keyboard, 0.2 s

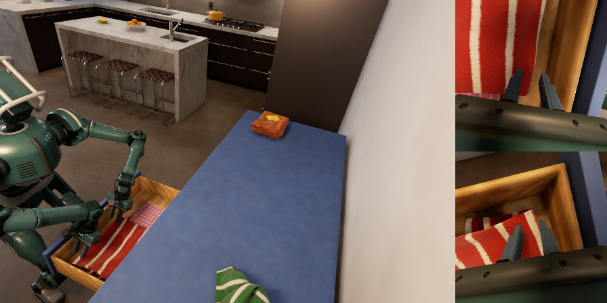R -499 1008 652, -31 91 -27, -89 -18 43, 28. L -424 1009 837, -29 92 -24, -89 -17 42, 28. Base. Camera 1761, 6 57 82, 100 -10 0

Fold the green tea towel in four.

R> a1 r1
